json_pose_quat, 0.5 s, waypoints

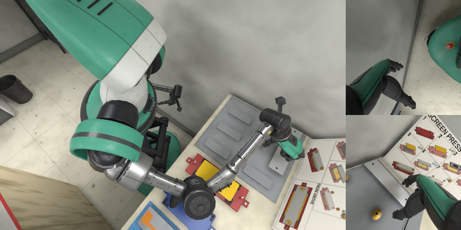R 632 -81 936, 0 -1 -100, 96 -29 0, 82, tips 15 -2 124, 24 95 125, 7 96 126, -10 40 66, -22 39 59. L 96 308 605, -80 -2 -60, -51 -51 69, 96, tips 15 12 123, 21 -106 124, 4 -106 125, -13 -107 122, -28 -104 102. Base. Camera 275 -340 1574, -10 50 -86, 99 13 -4
{"right": {"position": [0.632, -0.081, 0.936], "rotation": [0.004, 0.803, 0.596, -0.002], "gripper": 0.082, "thumb": [0.015, -0.002, 0.124], "index": [0.024, 0.095, 0.125], "middle": [0.007, 0.096, 0.126], "ring": [-0.010, 0.040, 0.066], "little": [-0.022, 0.039, 0.059]}, "left": {"position": [0.096, 0.308, 0.605], "rotation": [0.228, 0.778, -0.441, -0.385], "gripper": 0.096, "thumb": [0.015, 0.012, 0.123], "index": [0.021, -0.106, 0.124], "middle": [0.004, -0.106, 0.125], "ring": [-0.013, -0.107, 0.122], "little": [-0.028, -0.104, 0.102]}, "base": [0.000, 0.000, 0.000]}

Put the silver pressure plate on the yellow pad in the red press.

{"right": {"position": [0.692, -0.048, 0.916], "rotation": [0.008, 0.876, 0.481, -0.001], "thumb": [0.015, -0.001, 0.124], "index": [0.024, 0.094, 0.125], "middle": [0.006, 0.095, 0.125], "little": [-0.021, 0.039, 0.059]}}
